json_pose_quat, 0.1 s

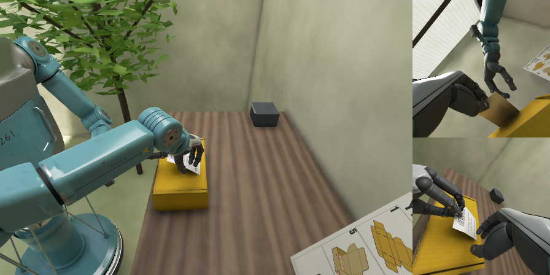R 625 -60 139, -1 0 -100, 55 83 -1, 26, tips 15 27 124, 21 67 125, 4 67 126. L 563 -7 144, 94 2 -34, -34 -1 -94, 0, tips 15 -40 124, 21 -51 125, 4 -52 125. Base. Camera 661 -484 562, 3 80 -60, 100 -3 1
{"right": {"position": [0.625, -0.060, 0.139], "rotation": [0.006, -0.289, -0.957, 0.001], "gripper": 0.026, "thumb": [0.015, 0.027, 0.124], "index": [0.021, 0.067, 0.125], "middle": [0.004, 0.067, 0.126]}, "left": {"position": [0.563, -0.007, 0.144], "rotation": [0.410, -0.585, 0.572, -0.402], "gripper": 0.000, "thumb": [0.015, -0.040, 0.124], "index": [0.021, -0.051, 0.125], "middle": [0.004, -0.052, 0.125]}, "base": [0.000, 0.000, 0.000]}

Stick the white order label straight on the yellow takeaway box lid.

{"right": {"position": [0.626, -0.026, 0.123], "rotation": [0.001, -0.292, -0.956, 0.000], "thumb": [0.015, 0.026, 0.124], "middle": [0.004, 0.067, 0.125]}, "left": {"position": [0.559, -0.007, 0.134], "rotation": [0.409, -0.585, 0.573, -0.402], "thumb": [0.016, -0.046, 0.122], "index": [0.021, -0.046, 0.122], "middle": [0.004, -0.050, 0.124]}}
